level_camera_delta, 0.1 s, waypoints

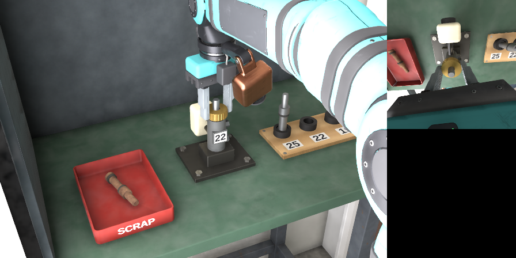R 32 499 800, 0 100 0, 86 0 51, 44. Camera 1453, -2 56 83, 100 3 0

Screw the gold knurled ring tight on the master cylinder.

R500500500500500500490
